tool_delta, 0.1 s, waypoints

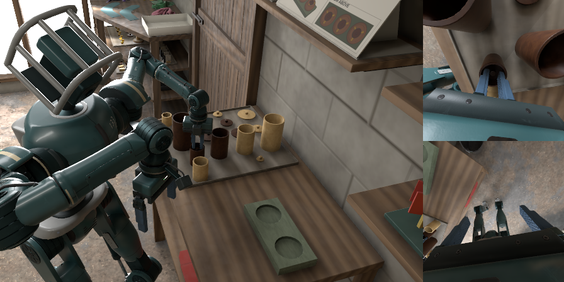R -98 667 652, 0 100 0, -45 0 -89, 110. L -18 929 1263, 0 100 1, 100 0 -8, 20. Base. Camera 1024, 2 58 81, 100 -4 0

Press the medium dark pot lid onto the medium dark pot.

R500500501 L500500451501501500500 B500500500
